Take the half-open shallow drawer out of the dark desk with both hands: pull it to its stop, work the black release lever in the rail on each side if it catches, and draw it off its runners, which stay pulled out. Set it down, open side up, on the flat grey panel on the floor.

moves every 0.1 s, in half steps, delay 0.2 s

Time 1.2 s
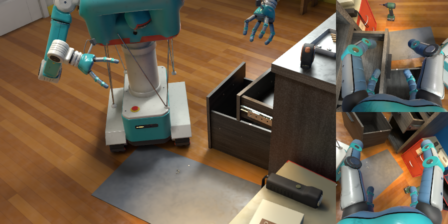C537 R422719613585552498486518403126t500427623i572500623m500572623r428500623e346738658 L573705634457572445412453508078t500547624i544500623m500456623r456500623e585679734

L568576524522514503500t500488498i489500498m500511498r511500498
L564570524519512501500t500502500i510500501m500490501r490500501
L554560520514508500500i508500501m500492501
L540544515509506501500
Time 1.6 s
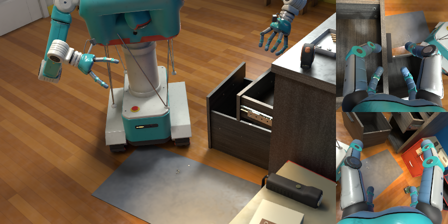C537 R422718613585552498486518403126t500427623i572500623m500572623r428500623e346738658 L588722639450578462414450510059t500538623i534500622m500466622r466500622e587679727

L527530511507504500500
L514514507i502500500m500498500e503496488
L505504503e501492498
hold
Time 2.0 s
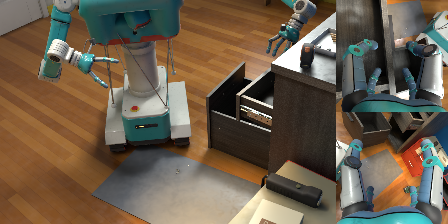C537 R422718613585552498486518403126t500427623i572500623m500572623r428500623e346737659 L594729642448580469415449509073t500543623i543500623m500457623r457500623e588679723

hold
hold
hold
hold
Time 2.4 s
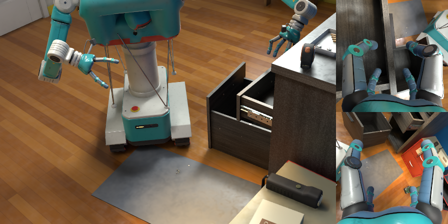C537 R422718613585552498486518403126t500427623i572500623m500572623r428500623e346738658 L595730642449580468415449509074t500543623i544500623m500456623r457500623e588679723

L499496502
hold
L500496500
hold
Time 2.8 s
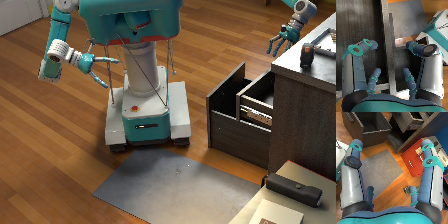C537 R422718613585552498486518403126t500427623i572500623m500572623r428500623e346738658 L594729642449580468414449509074t500543623i544500623m500456623r457500623e588679723

hold
Rt500505500i495500500m500495500r505500500 L498504499t500495500i495500500m500505500r505500500
Rt500512500i488500500m500488500r512500500 L496510495
L494520491t500495500i495500500m500505500
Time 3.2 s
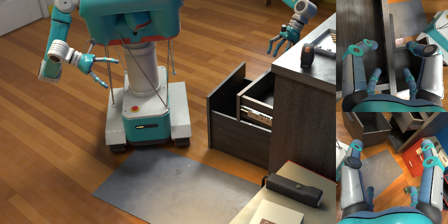C537 R422718613585552498486518403126t500430623i570500624m500570624r430500624e346738658 L594730642449580468415449509070t500541623i542500623m500458623r459500623e588679723

Rt500510499i491500499m500491499r509500499 L492530490t500495500i495500500m500505500r505500500
Rt500504502i491500502m500491502r509500502 L492536490t500495500i495500500m500505500r505500500
Rt500497500i498500500m500498500r502500500 L492536490t500495500i495500500m500505500
Rt500498500 L492536494t500495500i495500500m500505500r505500500
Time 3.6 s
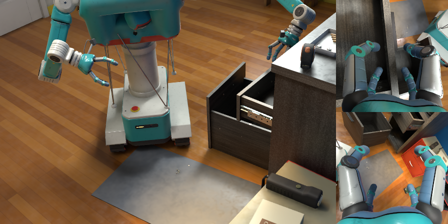C537 R422718613585552498486518403103t500441623i558500623m500558623r442500623e346738658 L593736640449580468415449509060t500536623i537500623m500463623r463500623e588682721

Rt500500499i501500499m500501499r499500499 L492534497t500495500i494500500m500506500r505500500
Rt500503500i499500500m500499500r501500500 L496524499t500495500i494500500m500506500
Rt500515501i479500500m500479500r521500500 L498514499t500495500i494500500m500506500r504500500
Rt500502500i500500499m500500499r500500499 Lt500495500i494500500m500506500r504500500
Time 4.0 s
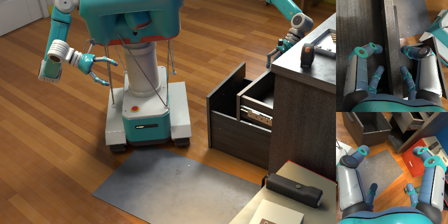C537 R422718613585552498486518403103t500440624i557500624m500557624r443500624e346738658 L592744639449580468414449509048t500530623i531500623m500469623r469500623e588685719

Rt500499499i504500499m500504499r496500499 L499500502t500495500i494500500m500506500r504500500
Lt500495500i494500500m500506500r504500500
Lt500495500i494500500m500506500r504500500
Lt500495500i494500500m500506500r504500500
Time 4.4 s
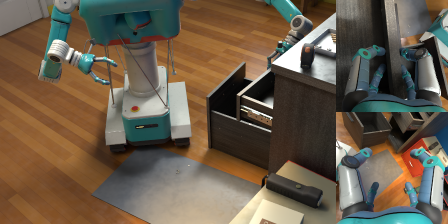C537 R422718613585552498486518403100t500443623i556500623m500556623r444500623e346738658 L591745638449580468414449509034t500523623i524500624m500476624r473500623e588686719

Lt500495500i494500500m500506500r504500500
Lt500499500i494500500m500506500r504500501
Li494500499m500506499r504500500
L497498505i499500499m500501499r505500500
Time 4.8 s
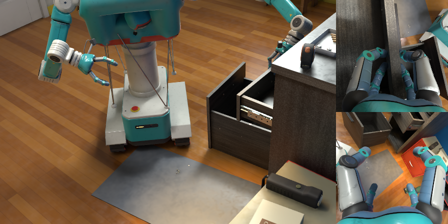C537 R422718613585552498486518403102t500442623i558500623m500558623r442500623e346738658 L591745638449580468414449509026t500520624i519500624m500481624r477500623e588686719

L489498509r506500500
L480496518r503500500
L476496525t500488494i481500491m500519491r515500492
Re484492499 L483496518t500478487i467500479m500533479r529500480
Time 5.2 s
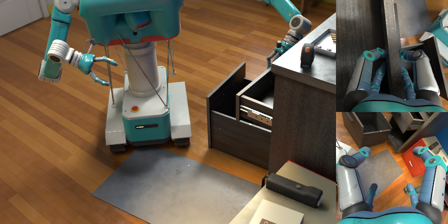C537 R422718613585552498486518403102t500442623i558500623m500558623r442500623e346738658 L589745640449580468414449509027t500521624i520500624m500480624r481500624e588685722

Re469482496 Lt500472481i460500467m500541467r537500469
Re463480494 Lt500478487i467500477m500534476r531500478
R505498503497500501500 L486496510t500480488i468500478m500532478r529500480
R517498507495498504500e497494493 L466494528501500503500t500477486i465500474m500535474r531500477
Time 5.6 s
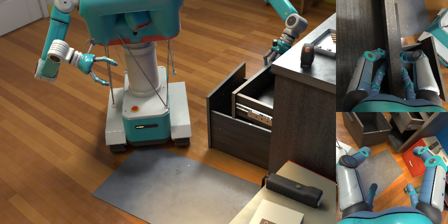C537 R422718613585552498486518403102t500442623i558500623m500558623r442500623e341735657 L587745642450580468414450509022t500518622i517500623m500483623r483500622e587685725

R539500514491498506500e513496485 L454494543t500475483i462500470m500538470r534500473
R559502520488498511500e528498476 L449494547t500474482i461500468m500539468r536500471
R579504527483496515500e547498467 L448494544
R592506531478494519500e564494459 L449492547
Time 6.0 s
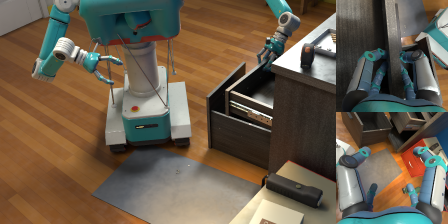C537 R432720616582558495487510401102t500442623i558500623m500558623r442500623e343734654 L577745651450580467414450509022t500518622i517500623m500483623r483500622e584684735

R598508533477496520500 L449490547
R601506532478496519500 L450490546
R602506535478494519500 L448490544
R602508535477494520500 L447490546
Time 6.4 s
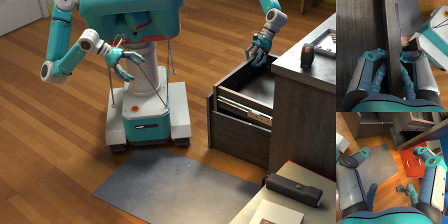C537 R451722621574567488490493401102t500442623i558500623m500558623r442500623e359732644 L568745660450580467414450509021t500517622i517500623m500483623r483500622e580682746

R602508535475496519500 L447488546
R601506532476496518500 L450488546
R601506532478496519500 L451490544t500474483r535500473
R600508534480496518500 L452490542
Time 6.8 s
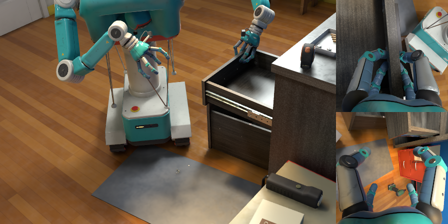C537 R477724629563574477498472404102t500442623i558500623m500558623r442500623e381726638 L555745671450580467414450508021t500517622i517500623m500483623r483500622e573679756

R594508532483496515500 L457490538e466506540
R582506529486496510500 L464490531e468514534
R562504523490498508500e557470505 L475490522
R539502514494498505500e534472496 L484492516
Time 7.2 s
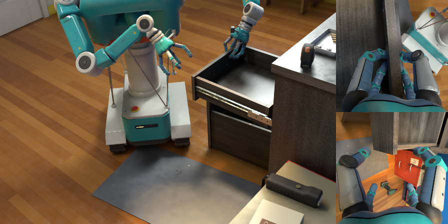C537 R496727635555578469504461408102t500442623i558500623m500558623r442500623e402719638 L546744678450580467414450508021t500517622i517500623m500483623r483500622e566680765

R520500506e515482496 L492492509
R508496503 L497486505
hold
hold
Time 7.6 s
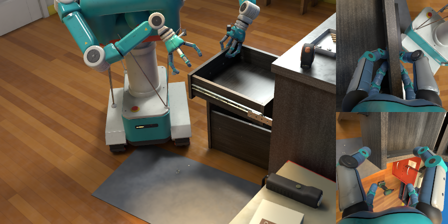C537 R500727636554578468505459409102t500442623i558500623m500558623r442500623e407714638 L545744680450580467414449508021t500517622i517500623m500483623r483500622e564679767

hold
hold
hold
R497496501
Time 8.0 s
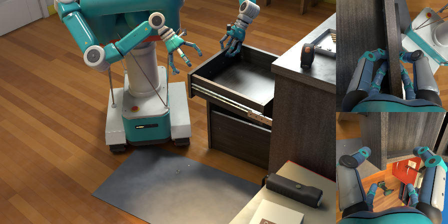C537 R500727636554578468505459409102t500442623i558500623m500558623r442500623e407714638 L545744680450580467414449508021t500517622i517500623m500483623r483500622e564679767

Li461500467m499539467
hold
hold
R501504503t500507500i495500500m500495500r505500500
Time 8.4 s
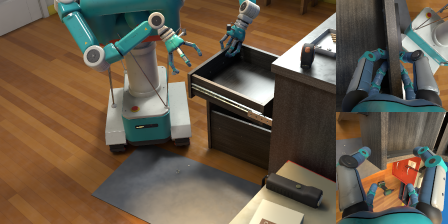C537 R500727636554578468505459409102t500442623i558500623m500558623r442500623e407714638 L545744680450580467414449508021t500517622i517500623m500483623r483500622e564679767

R501516506
R502530508i495500500m500495500r505500500
R502542508t500502500i495500500m500495500r505500500
R503546507500498500500i495500500m500495500r505500500
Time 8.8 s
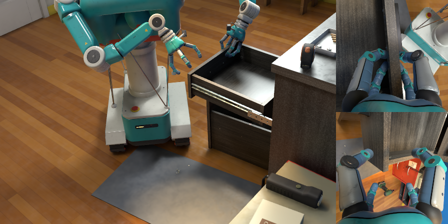C537 R500732637554578468505460409091t500449623i553500623m500553623r447500623e406716639 L545744680450580467414449508021t500517622i517500623m500483623r483500622e564679767

R505546503i495500500m500495500r505500500
R506542499t500502500i495500500m500495500r505500500
R506536499t500503500i495500500m500495500r505500500
R504526498t500504500i495500500m500495500r505500500e496506502
